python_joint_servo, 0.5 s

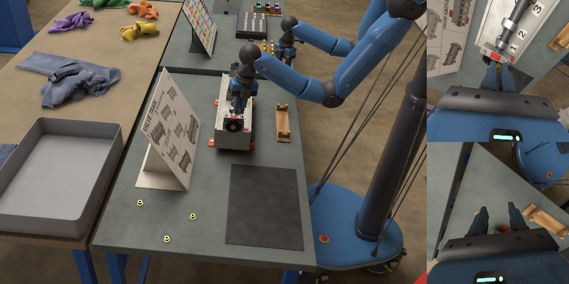R joints 0 3 105 0 -108 -55, 450 -214 128, 0 0 -100, -82 58 0, 44. L joints 11 18 101 0 -114 107, 536 303 214, 9 2 -100, -88 -47 -9, 12. Torso joints 806. Base. Camera 291 1520 1057, 21 -75 -63, -96 -29 4
right.servo_j([-0.002, 0.055, 1.835, 0.003, -1.891, -0.954])
right.gripper.move(0.044)
left.servo_j([0.190, 0.316, 1.767, 0.001, -1.990, 1.875])
left.gripper.move(0.012)
torso.move(0.806)
base.move(0.000, 0.000, 0.000)

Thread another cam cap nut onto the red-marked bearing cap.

right.servo_j([-0.002, 0.054, 1.837, 0.003, -1.892, -0.954])
left.servo_j([0.175, 0.472, 1.499, 0.007, -1.969, 2.850])
left.gripper.move(0.007)
